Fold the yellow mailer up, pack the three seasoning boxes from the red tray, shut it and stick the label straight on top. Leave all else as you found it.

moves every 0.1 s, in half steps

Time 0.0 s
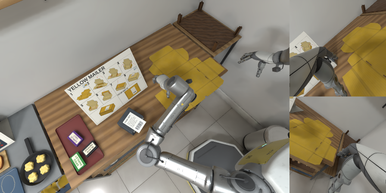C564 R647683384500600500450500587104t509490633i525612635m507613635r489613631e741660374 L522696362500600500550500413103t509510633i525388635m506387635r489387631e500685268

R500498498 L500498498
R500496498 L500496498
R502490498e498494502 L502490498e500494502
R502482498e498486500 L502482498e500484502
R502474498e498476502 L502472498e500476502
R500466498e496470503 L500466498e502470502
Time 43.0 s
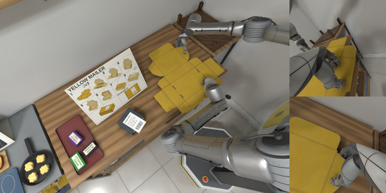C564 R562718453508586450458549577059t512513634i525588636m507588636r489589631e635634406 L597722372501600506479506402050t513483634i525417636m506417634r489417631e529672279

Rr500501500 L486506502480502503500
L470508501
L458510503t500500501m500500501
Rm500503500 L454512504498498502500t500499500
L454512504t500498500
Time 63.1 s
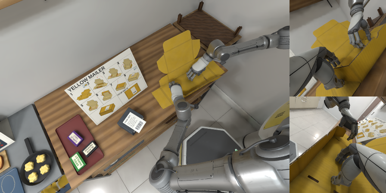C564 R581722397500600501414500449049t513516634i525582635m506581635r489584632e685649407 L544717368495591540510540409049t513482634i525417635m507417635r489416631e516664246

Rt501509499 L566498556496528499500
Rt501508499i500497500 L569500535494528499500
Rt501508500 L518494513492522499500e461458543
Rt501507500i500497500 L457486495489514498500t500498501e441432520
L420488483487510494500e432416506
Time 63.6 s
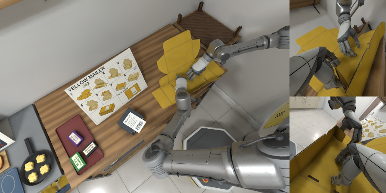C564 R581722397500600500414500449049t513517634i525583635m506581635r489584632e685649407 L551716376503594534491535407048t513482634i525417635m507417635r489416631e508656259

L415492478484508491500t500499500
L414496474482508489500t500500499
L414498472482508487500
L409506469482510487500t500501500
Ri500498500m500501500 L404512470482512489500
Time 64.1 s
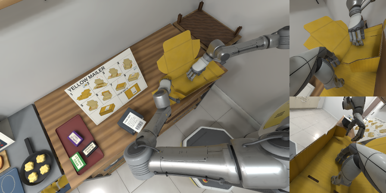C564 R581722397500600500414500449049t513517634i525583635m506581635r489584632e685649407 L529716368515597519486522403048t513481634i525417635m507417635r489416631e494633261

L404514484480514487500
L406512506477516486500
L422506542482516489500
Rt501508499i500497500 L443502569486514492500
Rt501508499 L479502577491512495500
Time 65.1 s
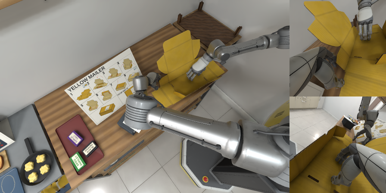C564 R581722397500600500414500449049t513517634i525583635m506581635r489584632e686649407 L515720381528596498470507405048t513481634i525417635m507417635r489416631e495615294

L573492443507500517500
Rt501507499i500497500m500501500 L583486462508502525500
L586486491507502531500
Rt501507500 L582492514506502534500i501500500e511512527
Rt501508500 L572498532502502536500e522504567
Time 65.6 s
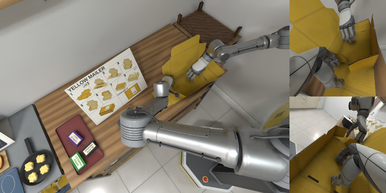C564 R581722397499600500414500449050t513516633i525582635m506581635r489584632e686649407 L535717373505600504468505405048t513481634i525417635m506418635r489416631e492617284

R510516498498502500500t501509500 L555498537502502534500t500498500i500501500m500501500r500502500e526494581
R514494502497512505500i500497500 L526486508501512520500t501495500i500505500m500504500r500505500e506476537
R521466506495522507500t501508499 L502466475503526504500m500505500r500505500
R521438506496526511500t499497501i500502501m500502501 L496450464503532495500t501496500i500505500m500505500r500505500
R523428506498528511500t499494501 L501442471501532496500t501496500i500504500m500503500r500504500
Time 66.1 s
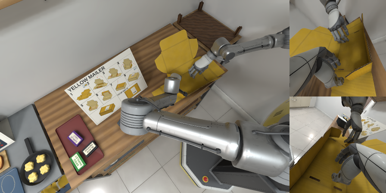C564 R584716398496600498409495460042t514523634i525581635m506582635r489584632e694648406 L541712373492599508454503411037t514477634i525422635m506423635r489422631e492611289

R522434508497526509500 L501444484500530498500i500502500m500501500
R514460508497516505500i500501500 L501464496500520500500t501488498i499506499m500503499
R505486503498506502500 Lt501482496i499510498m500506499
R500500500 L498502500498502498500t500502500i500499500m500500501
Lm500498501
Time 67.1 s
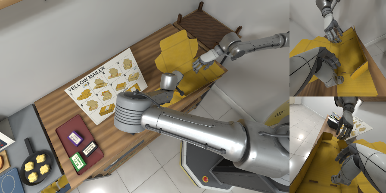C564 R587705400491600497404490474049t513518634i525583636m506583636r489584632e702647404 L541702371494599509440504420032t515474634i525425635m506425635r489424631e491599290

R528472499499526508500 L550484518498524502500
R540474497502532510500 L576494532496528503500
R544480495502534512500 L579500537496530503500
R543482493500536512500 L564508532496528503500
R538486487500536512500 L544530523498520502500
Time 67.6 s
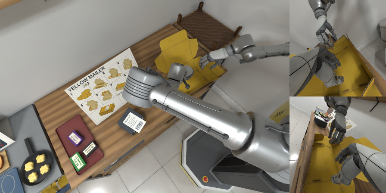C564 R596699399481598501402481501049t513518634i525583636m506583636r489584632e717655392 L557701379494599508422500437032t515474634i525425635m506425635r489424631e499594308

R536490484502536512500 L527554514500512500500
R531492478502536512500 L515578506500508500500
R529496477502536512500 L508582501
R526500473504536510500 L504564499502502500500
R526504471506536509500 L502542498
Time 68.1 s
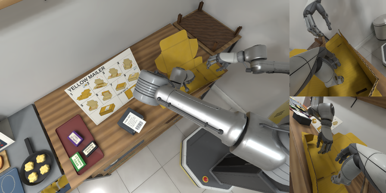C564 R603697396473596508408472529049t513518634i525583636m506583636r489584632e725670366 L561718381494600508418499442032t515474634i525425635m506425635r489424631e504609314

R527506467506536509500 L500534498
R526510465505536507500 L500528498
R526516465505536507500 L497522496i500499501
R522518472505532505500 Lt500499500
R512512486505518503500 Li500498501
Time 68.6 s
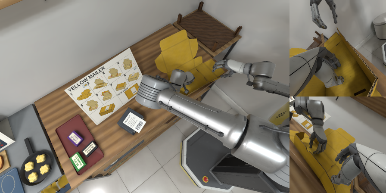C564 R611699388470593522426463557049t513518634i525583636m506583636r489584632e723681330 L562722381494599509418500443032t514475634i525427634m506425635r489424631e505613313

Li500497502
Lt500498500
hold
Li501496502
R502500498 Lt501496500i501495502
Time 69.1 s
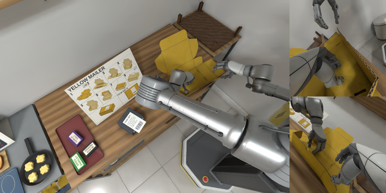C564 R611700387470593524428462558049t513518634i525583636m506583636r489584632e722681327 L562722381495599509418501443032t514475634i525428635m506425635r489424631e505614313

R515522504500502500500
R532550511502506502500 Li501494501
R523574514503508504500
R499586516503510504500 Lt501496500i501494501
R477564534503506504500
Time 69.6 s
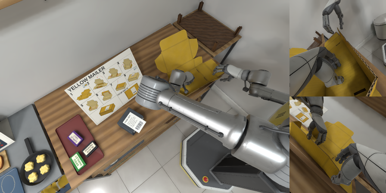C564 R615714390470592526432460561049t513518634i525583636m506583636r489584632e721681318 L562722381495599509418501442032t515474634i525426635m506425635r489424631e505614313

R469526554502498502500 Li501494502
R453500559500488500500
R438492551500480500500
R424492527500474498500t500502500 Li500494501
R415494500500472498500 Lt501497499
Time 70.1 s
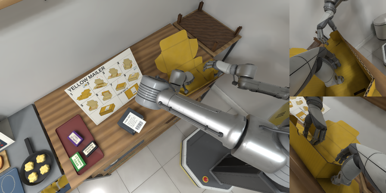C564 R601716402467591523425459552051t513517634i525583636m506583636r489584632e714684339 L562722381495599509418501442031t515474635i525426635m506425635r489424631e505613313

R418498469497472496500
R431500451495472497500t501503499e471492568 Li500493502
R472496480495478493500
R517490530494484491500
R547488561490488491500t500501500 Li501492502
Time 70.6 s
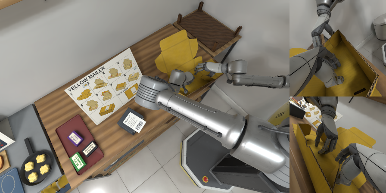C564 R589716398468594514413466536047t514520634i525583636m506583636r489584632e711679360 L562722381495599509418502443032t515474634i525426635m506425635r489424631e505614313

R557490569484490491500t500500501
R560494567480492491500t500499501
R562498565480494489500t500499500
R566506566484492489500
R567512572487490486500 Lt501496500i501491502
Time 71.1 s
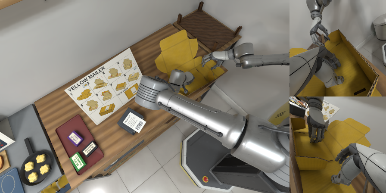C564 R606715414476597498408478533048t513519634i525583636m506583636r489584632e724657385 L562722381495599509418502443032t515474634i525426635m506425635r489424631e504614312

R554514578487488484500
R535512585487488482500
R499506589488492488500
R464500587491496493500 Li501490502
R444500562489498498500
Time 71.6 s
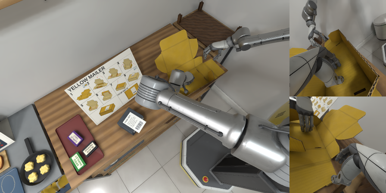C564 R612718434487598487404491527048t513519634i525583636m506583636r489584632e715634407 L562722381495599509418501443031t515474634i525426635m506425635r489424631e504613313

R440502531486500500500
R452504494486496500500
R470506467488492500500
R498504441496488501500 Li500490502
R521500421502486500500 Li500489502
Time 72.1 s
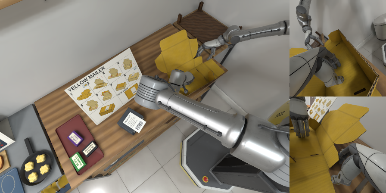C564 R601719433488596476403493522048t513519634i525583636m506583636r489584632e705634411 L562722381495599509418501443031t515473634i525426635m506425635r489424631e504613313

R522492415511488496500
R504480416522494496500
R480478420528498495500
R460484430531500493500
R442494443535500490500i501500499
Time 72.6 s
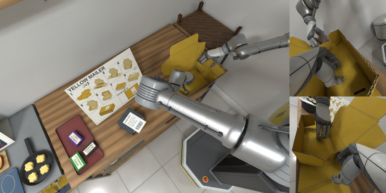C564 R601716414494600494401495516048t513519634i524583636m506583636r489584632e713644403 L562722381495599509418501443031t515473634i525426635m506425635r489424631e504613313

R434502459534500486500 Li501488502
R456506471525492490500
R504510473508480501500 Lt501497499
R542510483498472511500
R559506498493470515500
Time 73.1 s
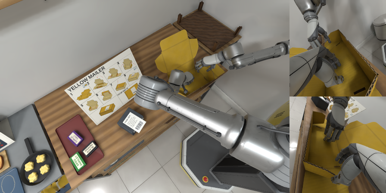C564 R596717406496599510400496504048t513519634i525583635m506583636r489584632e709650399 L561722381496599509418502443030t515472634i525425635m506425635r489424631e504614313

R564500516491470518500
R568494531489470518500i500500501 Lt500499500i501488503
R561490534489474516500 Lt500500501
R542486531490480514500 Li501487503
R521488519492484514500 Lt500502500
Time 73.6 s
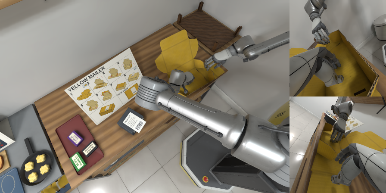C564 R610716411481598500403482482048t513519634i525583636m506583636r489584632e718625410 L562722381496599509418502443028t515471634i524427636m506425635r489424631e504614312

R519488519494486511500e420370568
R527488526494486511500e399372564 Lt500503500i502485502
R534486533492484514500e403400547
R535490528491478516500e429452526 Li502484502
R535494526489476518500e459492511
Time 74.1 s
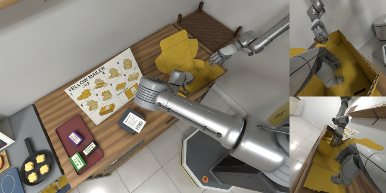C564 R617713417467594490412466468048t513519634i525583636m506583636r489584632e700600422 L562722381496599510418503443030t515473634i525427636m506425635r489424631e504614312

R537506524487476520500e478526502
R534520523488476522500e481556497 Li502484501
R527522516489482518500e489558494 Li502483501
hold
R502504502498498502500 Lt500502501
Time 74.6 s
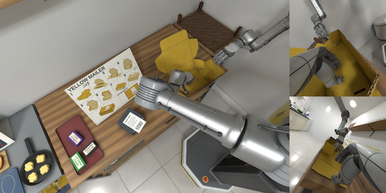C564 R625715421456587476424450458048t513519634i525583636m506583636r489584632e697609421 L561722381495599509418502443031t515473634i525426635m506425635r489424631e504614312

R498500500
Li501484502
hold
Lt499503501
R498500500
Lt499504501i501484503
hold
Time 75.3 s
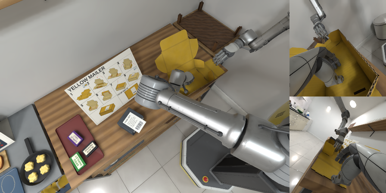C564 R624715421456587476424450458048t513519634i525583636m506583636r489584632e697610421 L561722381495599509418501443030t515472634i525425635m506425635r489424631e504613313

hold
hold
R502516502497500507500e501534494 Lt499504501i501482502
R507530505492500514500e504562485
R509526503e502552487
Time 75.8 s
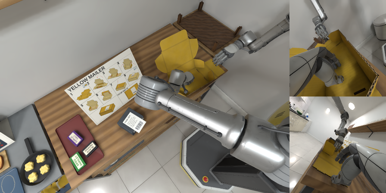C564 R625718421452584474427446459048t513519634i525583636m506583636r489584632e697616420 L562722381495599509418502443030t515472635i525426636m506425635r489424631e504614312

R502510500 Lt499505500
R491504493t499496501
R482504489t499495501 Lt499505500i502481502
R477504486t499494501
R477504486t499493501
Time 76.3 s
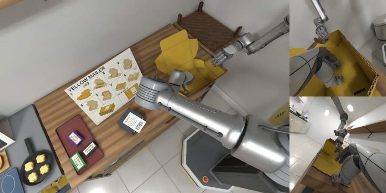C564 R623719420451583473427445460046t514521634i525583636m506583636r489584632e697617420 L562722381496599509418502443032t514474634i525426636m506425635r489424631e504614312

hold
Rt499496501
R489506494 Lt500502500i502480501
R489498494
R491488495t500499501
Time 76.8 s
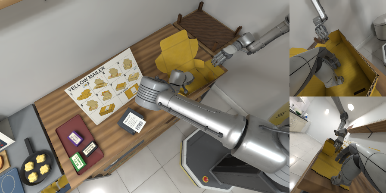C564 R622718419452584474427445460052t513515634i525583636m506583636r489584632e697616420 L561722381495599509418502443032t515474634i525425635m506425635r489424631e504614312

R493480495t500501500 Lt500502501i501488502
R493472497t501504500 Lt500496500i500499501m500501500
R493468495t501507500 Lt500492499i500504500m500503499
R491470493t501508500 Lt501490498i500504500
R488474492t502509499 Lt501491498
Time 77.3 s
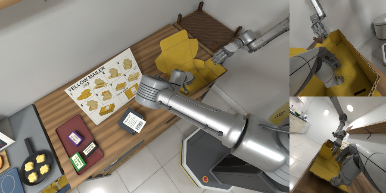C564 R621712419451583473427445460055t512512635i525583636m506583636r489584632e700611420 L562722381495599509418501443031t515474634i525427635m506427635r489424631e505613313

R486476492t502511499 Lt500493499m500499500
R484474491t502512499 Lt499500500i500499501
R482476487t502512499e491488506 Lt499502501
R482480487t502513499 Lt499503501i500498501m500499500
R486488490t502514498 Lt499504501
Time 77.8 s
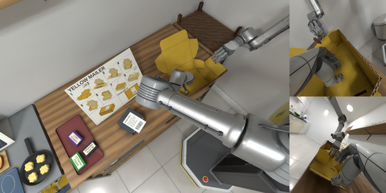C564 R618706417452583474427445460052t513515634i525583636m506583636r489584632e700606421 L562722382495599509418501443023t516467633i525429634m506427635r489424631e504614313

Rt502513498 Li500497501
Lt499505501
hold
hold
Rt501505500
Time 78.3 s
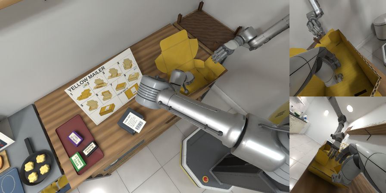C564 R617705417451583473427445460044t514523633i525583636m506583636r489584632e700605421 L562722382495599509418501443023t516467633i525428634m506426635r489424631e504614313

R504506499t501504501
R524514512t500503501
R540530522501500496500t500502500e513522492
R536546520508500486500t499496500e505528495
R522550512509500484500t499494500 Lt499505501
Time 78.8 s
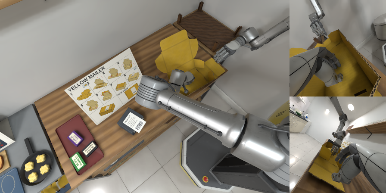C564 R624711421455586475425448458043t514524634i525583636m506583636r489584632e702609420 L562722382495599509418501443023t516467632i525428634m506426635r489424631e504614313

R509530505506500489500
Rt499497500 Lt499504501i500498501
R498498498
hold
Lt499504501
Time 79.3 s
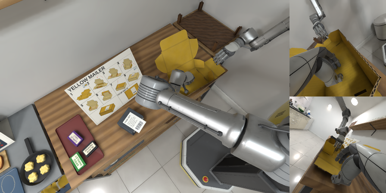C564 R625715422459588477423453457048t513519634i525583636m506583636r489584632e701610420 L562722382495599509418501443023t516467632i525428634m506426635r489424631e505614313

Li500499501
hold
R499498496
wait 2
R498500498
R498502498
R493516495
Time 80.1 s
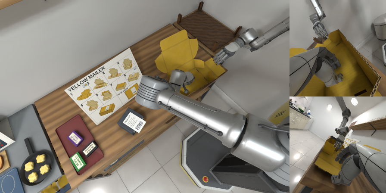C564 R625715421459588477423453457048t513519634i525583636m506583636r489584632e702610420 L562722382495599509418501443023t516467632i525428634m506426635r489424631e505614313

R488534492
R480530487
R475510486t500499500i500501500
R479488485t499492501i500504500m500504500r500504500
R486468490t498488501i500508500m500507500r500507500
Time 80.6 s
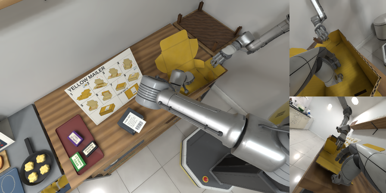C564 R622719419459588477423453457047t514520634i525583636m506584636r489584632e699614420 L562722382495599509418501443023t516467632i525428634m506426635r489424631e505614313

R484444489497500505500t498488500m500507500
R472428480494500511500t499496500
R465444475489500520500
R463476476484500527500t501503500e486532498
R457504473481500532500t501504500r500501500
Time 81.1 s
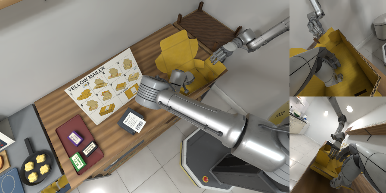C564 R615706415451583473428444460068t511507634i525591636m506591636r489591632e701611420 L562722382495599509418501443023t516467632i525428634m506426635r489424631e505614313

R448516468483500531500
R441510461485500529500t501505500
R438496460486500525500
R438482460491500516500t501506500
R441472461495500509500e474504502
